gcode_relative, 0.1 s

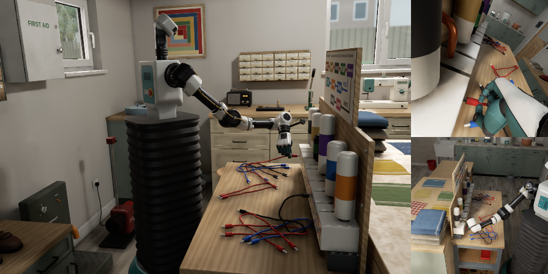R 469 -475 68, 11 -17 -98, -82 -58 1, 0, tips 18 38 106, 19 53 107, 6 45 63, -10 43 56, -22 42 51. Base. Camera -851 -1684 593, 53 82 -22, 83 -55 -4

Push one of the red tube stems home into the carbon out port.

G91 G1 X2.4 Y-0.5 Z-0.1 A-0.5 B0.0 C0.0 S0.0
